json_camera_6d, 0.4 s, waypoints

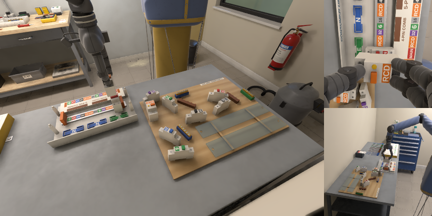R -214 -121 551, 3 70 71, -34 -66 67, 39, tips 0 -31 176, 15 30 178, -15 30 178. Base. Camera 1337, -3 -70 -71
{"arm": {"position": [-0.214, -0.121, 0.551], "rotation": [-0.939, 0.268, -0.217, -0.343, -0.662, 0.666], "gripper": 0.039, "thumb": [0.000, -0.031, 0.176], "index": [0.015, 0.030, 0.178], "middle": [-0.015, 0.030, 0.178]}, "base": [0.000, 0.000, 0.000]}

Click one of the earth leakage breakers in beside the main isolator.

{"arm": {"position": [-0.248, -0.095, 0.563], "rotation": [-0.923, 0.293, -0.252, -0.385, -0.649, 0.656], "gripper": 0.024, "thumb": [0.000, -0.003, 0.165], "index": [0.015, 0.007, 0.171], "middle": [-0.015, 0.008, 0.171]}, "base": [0.000, 0.000, 0.000]}
